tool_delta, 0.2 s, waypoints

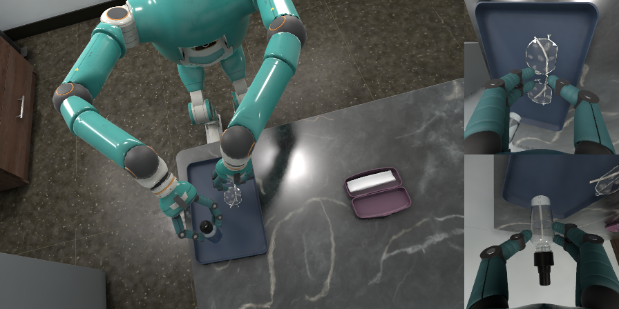R -177 779 163, 48 73 -48, 72 -1 70, 32, tips 0 -24 145, 12 24 147, -12 26 147. L -124 834 299, -20 98 -3, 97 20 16, 20, tips 0 18 145, 12 -19 146, -12 -18 146. Camera 893, -13 90 42, 99 15 0

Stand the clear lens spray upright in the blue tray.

R500500500500500500486t500512496i500490498m500487496 L500500500500500500485t500494498i500506498m500506498
